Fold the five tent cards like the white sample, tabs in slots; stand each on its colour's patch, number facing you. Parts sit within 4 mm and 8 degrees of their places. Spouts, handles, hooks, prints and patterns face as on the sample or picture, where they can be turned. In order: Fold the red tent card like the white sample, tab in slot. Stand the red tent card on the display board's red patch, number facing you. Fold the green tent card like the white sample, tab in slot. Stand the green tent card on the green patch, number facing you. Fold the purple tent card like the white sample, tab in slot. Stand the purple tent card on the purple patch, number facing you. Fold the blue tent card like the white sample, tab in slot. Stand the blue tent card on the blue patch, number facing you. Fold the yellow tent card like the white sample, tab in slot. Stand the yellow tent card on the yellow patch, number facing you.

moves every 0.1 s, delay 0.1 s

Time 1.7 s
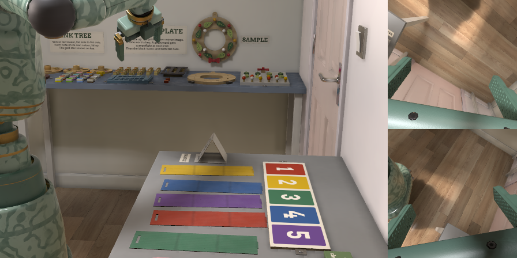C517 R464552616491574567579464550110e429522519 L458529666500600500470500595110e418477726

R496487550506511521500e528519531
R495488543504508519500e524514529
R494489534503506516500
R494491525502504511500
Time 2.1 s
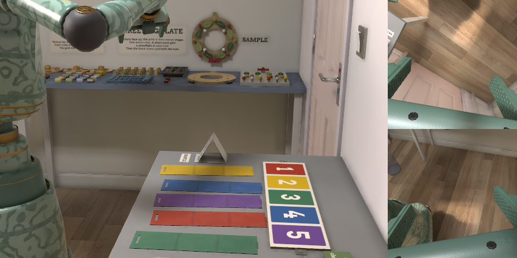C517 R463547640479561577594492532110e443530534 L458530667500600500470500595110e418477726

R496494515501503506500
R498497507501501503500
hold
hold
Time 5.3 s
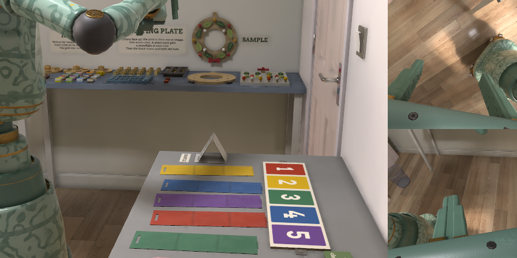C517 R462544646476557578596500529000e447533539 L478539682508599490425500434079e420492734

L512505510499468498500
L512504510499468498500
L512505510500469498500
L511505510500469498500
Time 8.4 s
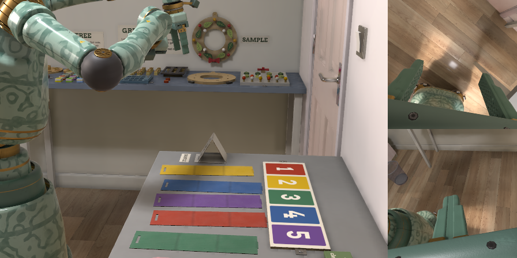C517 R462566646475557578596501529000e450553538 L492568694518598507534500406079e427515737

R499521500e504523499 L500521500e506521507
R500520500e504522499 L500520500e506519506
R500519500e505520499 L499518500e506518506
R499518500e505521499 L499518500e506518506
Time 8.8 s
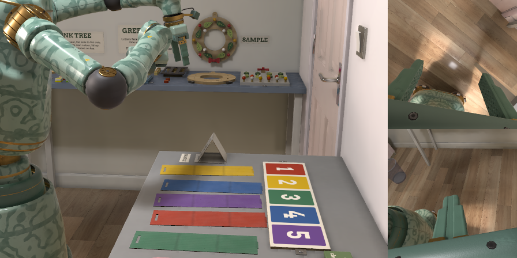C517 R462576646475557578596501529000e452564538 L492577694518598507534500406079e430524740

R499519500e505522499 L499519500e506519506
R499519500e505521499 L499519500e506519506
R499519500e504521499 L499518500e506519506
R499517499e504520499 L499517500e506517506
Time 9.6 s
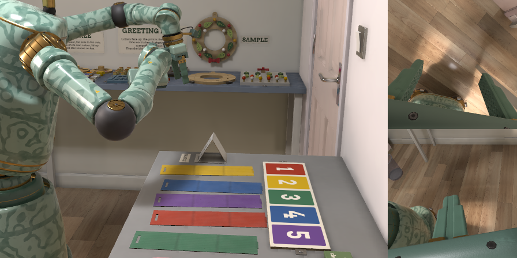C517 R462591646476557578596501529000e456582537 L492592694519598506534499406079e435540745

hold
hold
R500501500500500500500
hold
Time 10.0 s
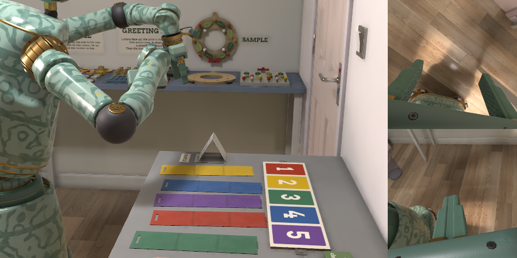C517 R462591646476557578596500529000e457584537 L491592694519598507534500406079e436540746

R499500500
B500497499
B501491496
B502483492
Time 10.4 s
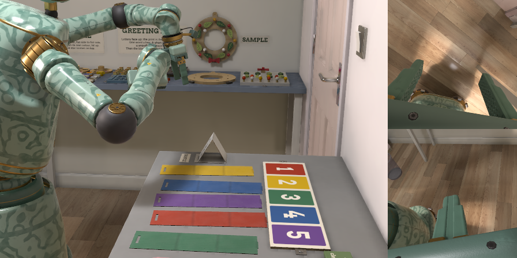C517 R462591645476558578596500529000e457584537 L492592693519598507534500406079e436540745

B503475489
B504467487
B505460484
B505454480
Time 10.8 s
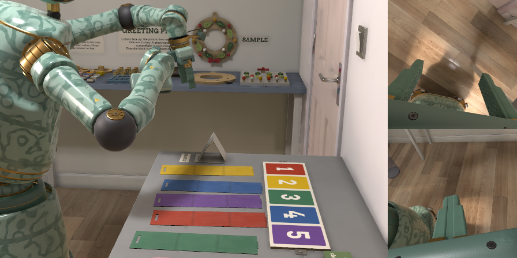C517 R467591630479558579597500526000e458584524 L498592676520598506530500405079e443540733

B505449478
B505444476
B506440474
B506436473
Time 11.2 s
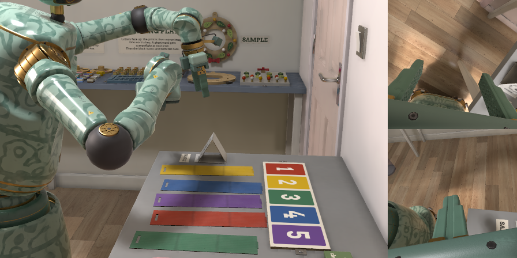C517 R475591600485558580598500519000e459584496 L510592644520598505523500403079e458540706

B507433472
B507431471
B506431470
B506431470
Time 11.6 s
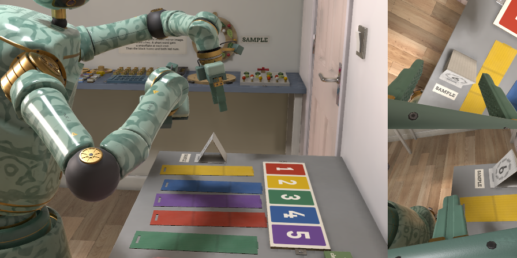C517 R483591560492557581600500510000e457584459 L521592602520598503515500401079e475540668

B507432471
B507433472
B506437473
B506439474
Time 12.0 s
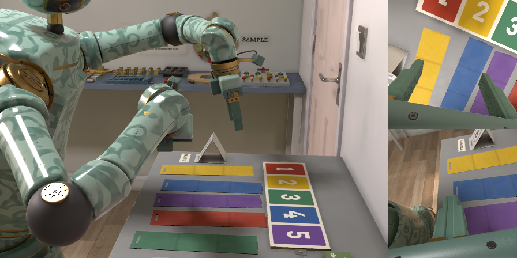C517 R486592525498557582600500502000e452584422 L528592563520598502507501400079e488540629

B506444476
B505449479
B505454481
B504461483
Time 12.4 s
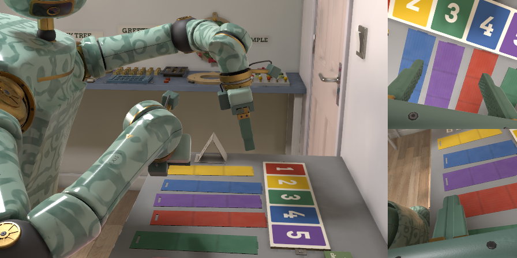C517 R487591489505557582600500494000e445584391 L531592523520598500499501400079e497540594

B504467486
B503475489
B502483492
B501490496
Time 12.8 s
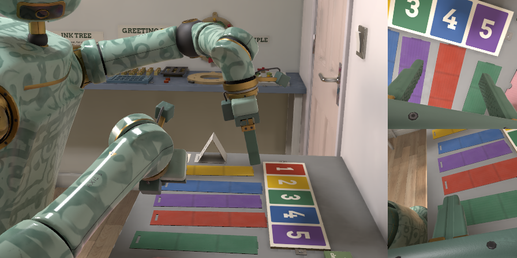C517 R486591471508557582599500490000e440584374 L532592503521598499495501400079e501540574

hold
hold
hold
hold
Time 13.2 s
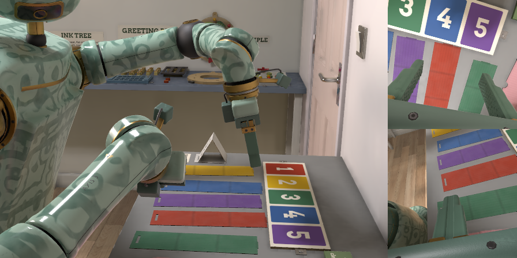C517 R486591469509557581599500489000e439584371 L532592501521598499494500400079e501540571

hold
hold
L500505501500500501500
L500512501500500502500
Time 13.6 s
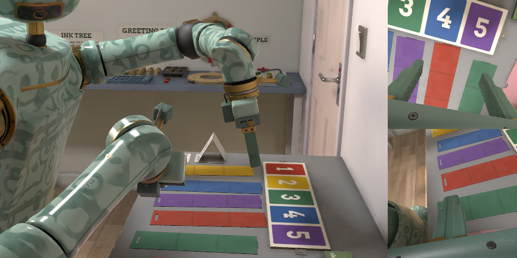C517 R486591469509557581599500489000e439584371 L532592501520598499494500400079e501540571

L500522502500500504500
L501531503500499506500
L502539503500499507500
L502545503500500508500
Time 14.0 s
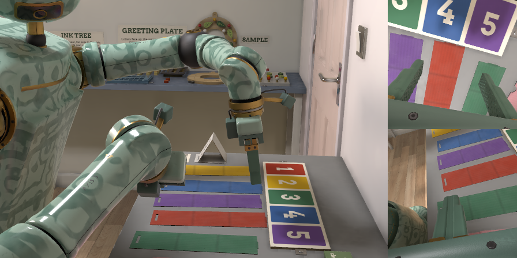C517 R486591469509557581599500489000e439584371 L532604502513599499495500400079e502546571

L501542504500500508500
L501535504500499507500
L500524502500500504500
L500514501500500502500
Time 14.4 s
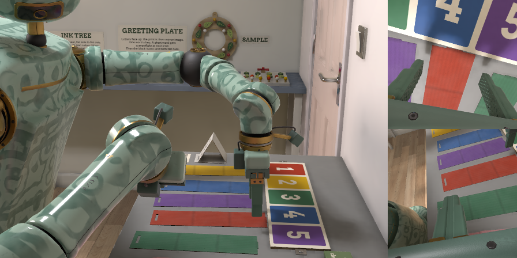C517 R486591469509557581599500489000e439584371 L533621504502600500496500400079e503557569

L500506501500500501500
hold
hold
hold
hold
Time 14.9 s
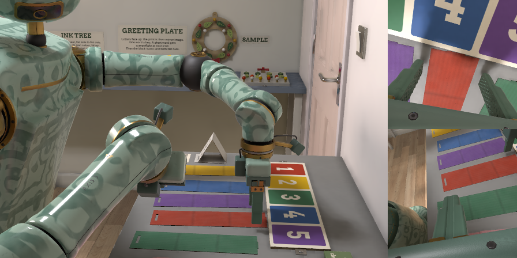C517 R486591469509557581599500489000e439584371 L533624504500600500495500400079e503560569

hold
L499501500
L498504500
L498505500
L499505500
L498505500
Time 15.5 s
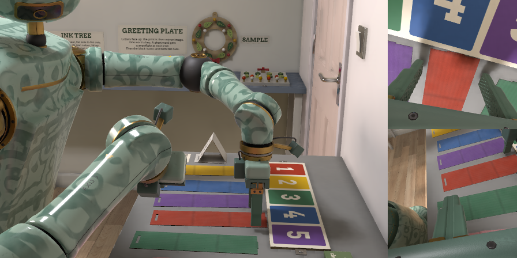C517 R486591469509557581599500489000e439584371 L533625504500600500495500400079e503561569

L498505500
L499504500
L500503500
L500499500
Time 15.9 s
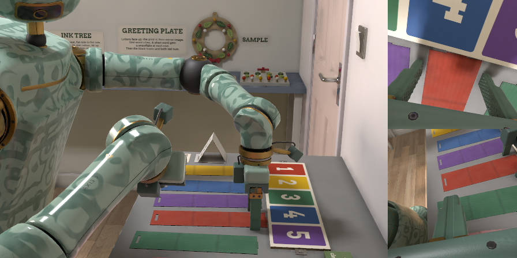C517 R486591469509557581599500489000e439584371 L532628504500600500495500400079e503562569

hold
hold
L499499500
hold
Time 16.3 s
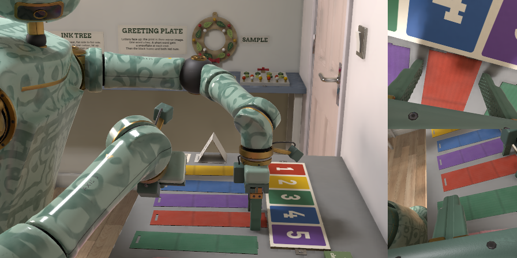C517 R486591469509557581599500489000e439584371 L533628504500600500495500400079e503562568

hold
L500502500
L500504500500500500486
L500505500
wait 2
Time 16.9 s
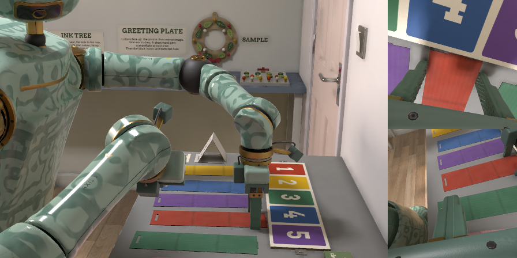C517 R486591469509557581599500489000e439584371 L533628504500600500495500400068e503562568

L499504500
L499501500
L499496500
L500491501
L500487501
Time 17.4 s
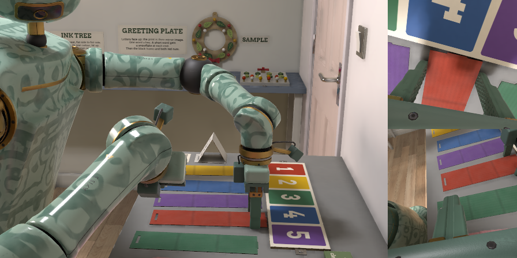C517 R486591469509557581599500489000e439584371 L533627504500600500495500400068e503562568

L499491500
hold
hold
hold
L501499496
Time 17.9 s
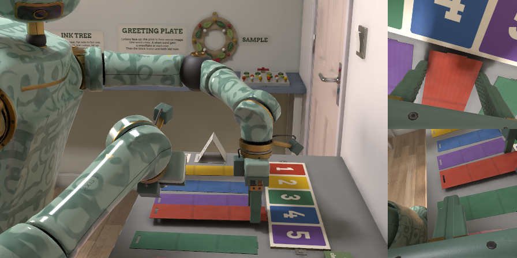C517 R486591469509557581599500489000e439584371 L533624504500600500495500400068e503560569

R499500501 L503500491500501500500
R500504503 L504502489500502499500
R500508507 L505503489500503497500
R500515514 L504504490500502496500
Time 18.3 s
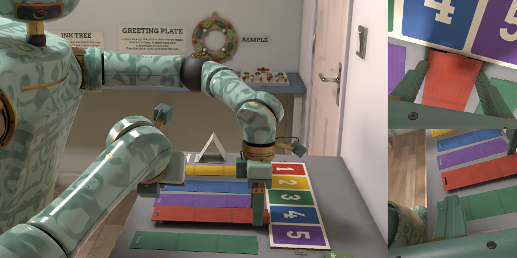C517 R486592469509557581599500489000e439584371 L534624501500600500494500400068e503560565

R501522520 L503504492500501496510
R501527523500499500500 L502504496500501496500
R501529525 L500503499
R501529526 L499504500500500499500
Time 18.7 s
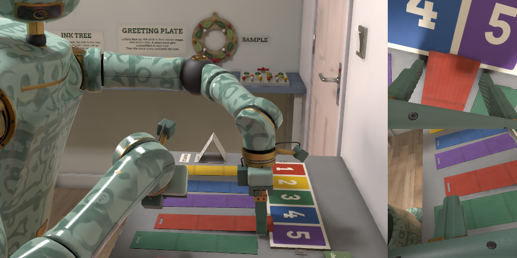C517 R487602477508557582600500490000e443591376 L536626497506600500491501400078e503561562

R501529525 L500504501
R501528524500500499500 L499502501499500499490
R502525523 L498501501500500498487
R501521521 L494498501500500495500
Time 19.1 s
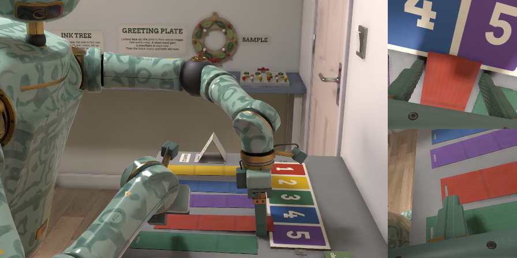C517 R487615489507557582600500491000e447600384 L535627497508600499491500400070e503562563

R501516517500500500500 L490496501500500492500
R500510511 L488495502500500490500
R500506506 L488495502499500490500
R500503503 L492496500499500494500
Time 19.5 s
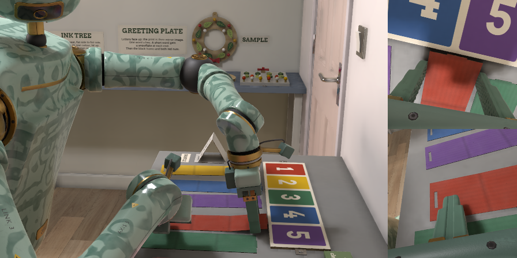C517 R488623496507557582600500491000e449606390 L532626498519598499491500400069e503560567

hold
R499499500
hold
hold
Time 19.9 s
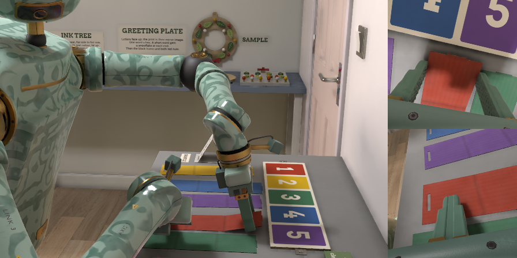C517 R488624497507557582600500491000e449606391 L530625498524597498491500400069e503560568

R500500497
R500501496
R500502497
R500503499
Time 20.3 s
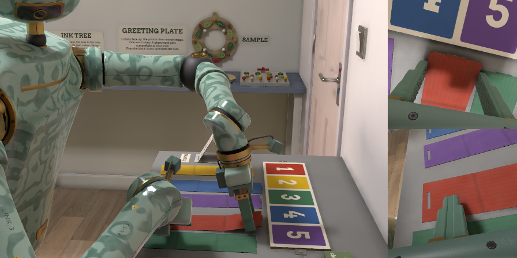C517 R488624496507557582600500491000e448606390 L530625498523597498491500400069e503560568

R500504500
R499504500
R499499500
hold
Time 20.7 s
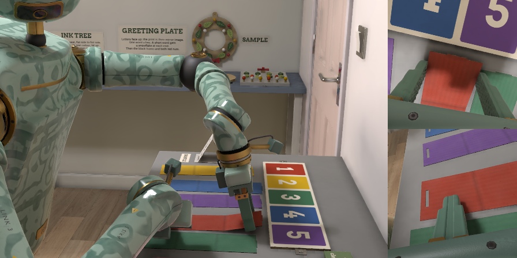C517 R488625496508557582600500491000e447606390 L530625498524597498491500400069e503560568

hold
hold
hold
hold
R500502500 L499498500500500495500
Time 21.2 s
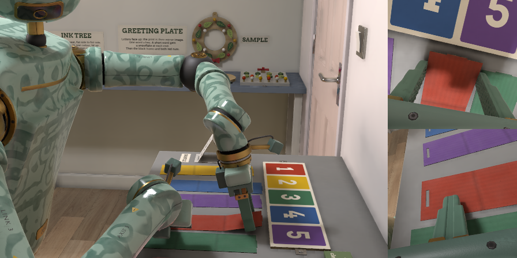C517 R488625496507557582600500491000e448606390 L530625498523597498491500400069e503560568

R500505500 L498496500499500490500
L497493501499500484500
L496492501499500480500
L495491501499501478500e500484497
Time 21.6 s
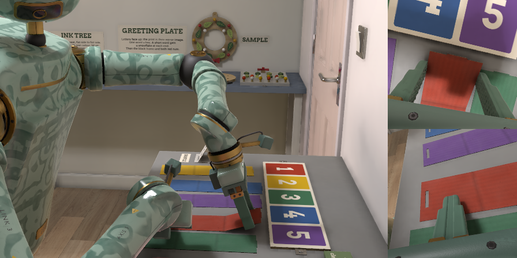C517 R488625496508557582600499491000e447606390 L529624498538592496491500400069e503559570

L494491500499501477500e501473488
L492492498499501477500e499453469
L490493497498501478500e489429439
L490494499499501480500e472424412
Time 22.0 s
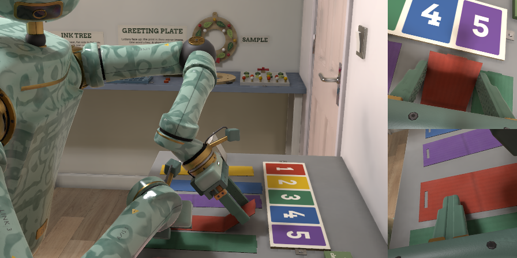C517 R489625496508556582600500491000e447606390 L527620498568573493491500400069e503547563

Re501500501 L493496503500499484500e460442409
L498498504501499495500e472468451
L502502503502499507510e494487500
L506505502503500516500
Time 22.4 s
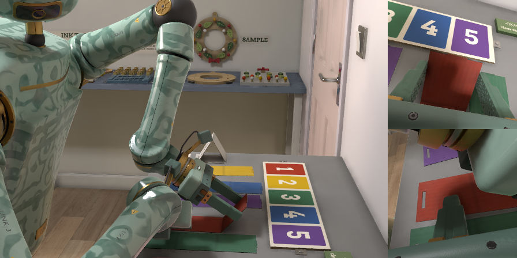C517 R488625496508556582600500491000e447606390 L525618498583556492490499400069e491523533

L508506500504501521500
L507507500503500523500
L506507500502500524500e510509533
L507503499502500525500e512516533
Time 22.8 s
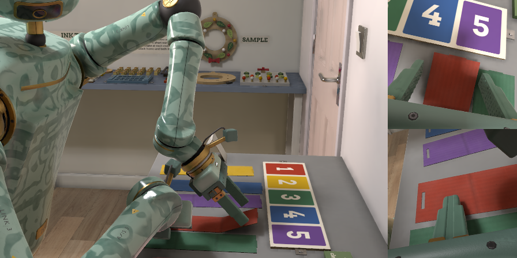C517 R488625496508556582600500491000e447606390 L527620498565575495491501400079e494522545

L509498500502499526500e510517527
L510489500502498527500
L511483499501495527460
L509485498499485521460
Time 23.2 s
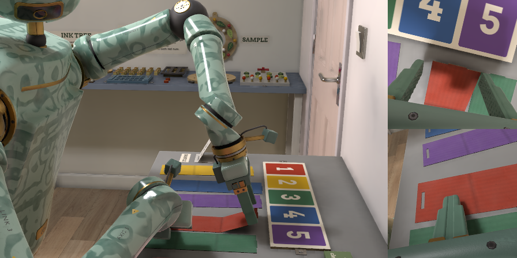C517 R489625496508556582600499491000e447606390 L531621498533594498492501400079e498528556

L506491499498475513460
L505496500498467507464
L505498500499463504500
L505499499499463503500
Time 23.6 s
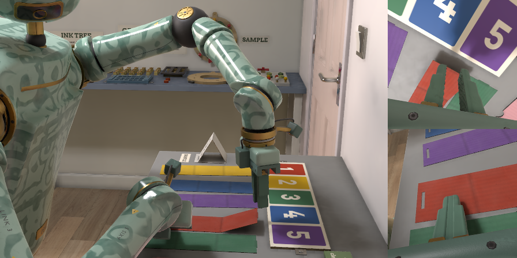C517 R488625496508556582600500491000e447606390 L535615497505600500529499404004e499532554

L505500499499462502500
L505502499499462502500
L505504500499462501500
L506506500499462500500
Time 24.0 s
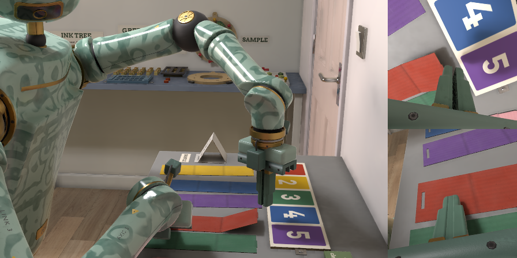C517 R488625496508556582600500491000e447606390 L538615497501600501577500436003e500534552

L507508499500465500500
L505507500500473500500
L503504500500481500500
L502502500500490500500
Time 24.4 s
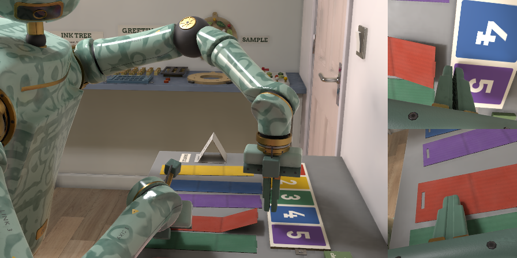C517 R488625496508556582600500491000e447606390 L540618497500600500598500482003e500537550

hold
hold
hold
L496506500
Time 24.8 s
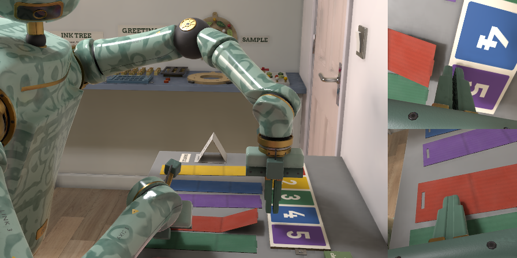C517 R488625496508556582600500491000e447606390 L541619497500600500600500491003e501537550

L492513500
L491513500499501500500
L491507500
L490495500
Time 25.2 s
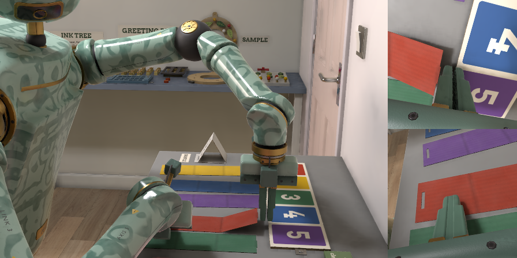C517 R488625496508556582600500491000e447606390 L538624497500600500599500490003e501539551

L489483501e495481504
L482477502e494477506
L476475503
L474474503
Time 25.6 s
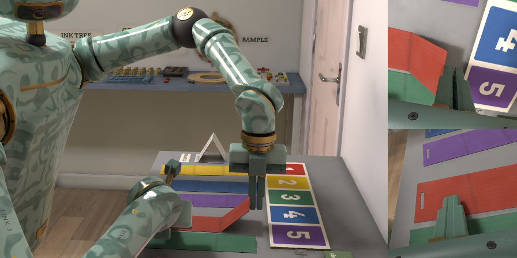C517 R488625496508556582600500491000e447606390 L531616497501600499599499490003e499532553

L475473503
L473473503501500501500
L470474503501500501538
L468476504
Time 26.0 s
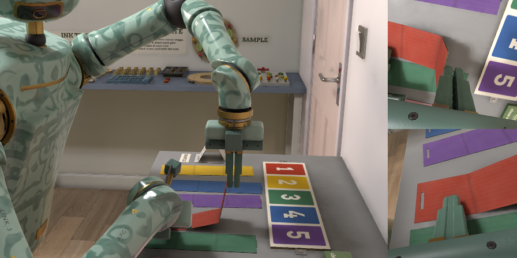C517 R488625496508556582600500491000e447606390 L519604498500600500599500490003e495521559

L466479504500500500540
L464490504500500500530
L462501504500500501528
L464512504
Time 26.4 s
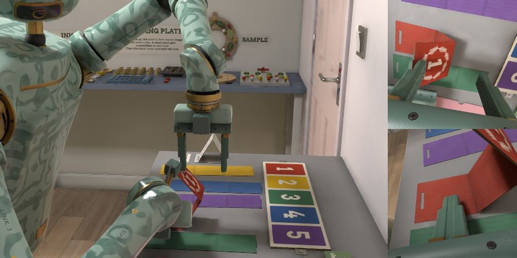C517 R488625496508556582600500491000e447606390 L504598500501600500599499490083e490513564

L468520503
L474525502
L481526502
L485525501
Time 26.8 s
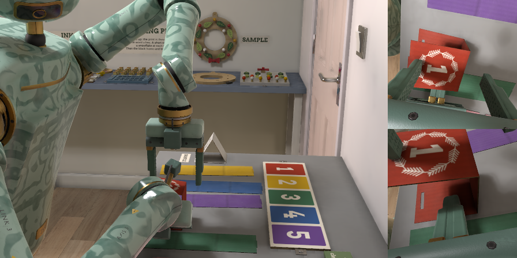C517 R488625496508556582600500491000e447606390 L491607501500600500599500490083e490513563

L489521501e504506490
L494518500
L498515500500500500464
L500511500e510518504
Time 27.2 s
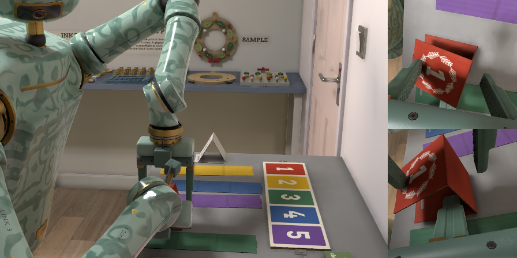C517 R488625496508556582600500491000e447606390 L487616502500600500599500490083e493517559

L501508500e514526511
L501505500e509519509
Le503507503
L500500500500500499500
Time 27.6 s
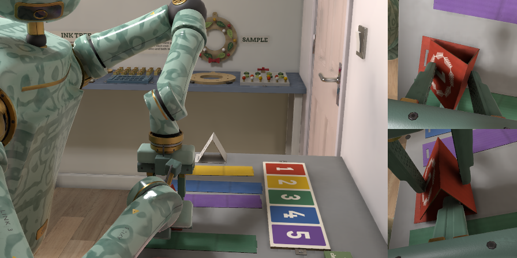C517 R489625496508556582600500491000e447606390 L487619502499600500599501490047e497525561

hold
hold
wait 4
L501500500
hold
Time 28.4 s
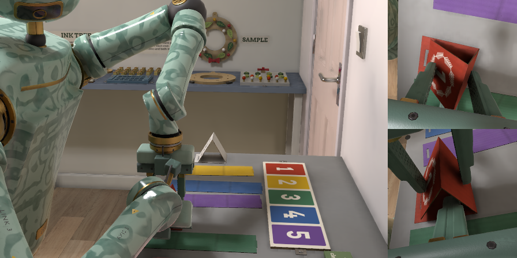C517 R488625496508556582600500491000e447606390 L487619502500600500599500490047e497525561

hold
hold
L497502500e507518508
L495503501e511531514
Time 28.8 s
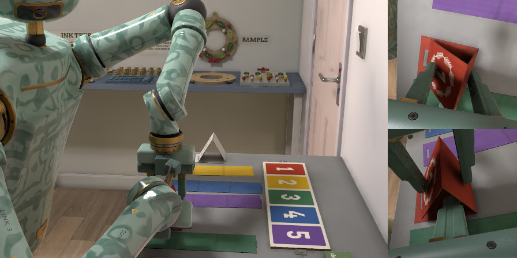C517 R488625496508556582600500491000e447606390 L487619502500600500599500490047e497525561

L497503501e508525510
L498504500e504512503
L499505500500500501500e502505501
L499505500e501503499
